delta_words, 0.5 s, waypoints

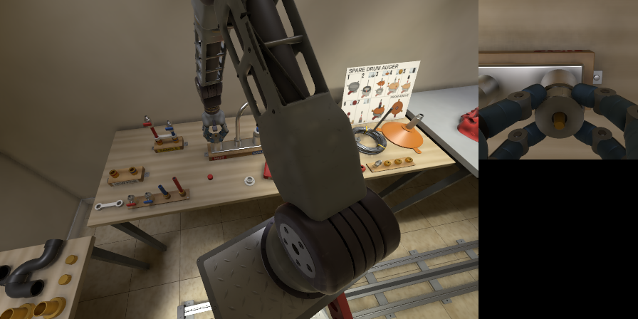R -105 600 572, 0 100 0, -98 0 -20, 21, tips 19 -17 146, 18 20 146, -18 20 146, -18 -18 146. Base. Head -28 54. Camera 721, 0 81 59, 100 0 0

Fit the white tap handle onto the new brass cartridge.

R left 3 up 47 near 9 tipaway 0 open 18t499491500i500508500m500508500r500491500 B500500500 E500500
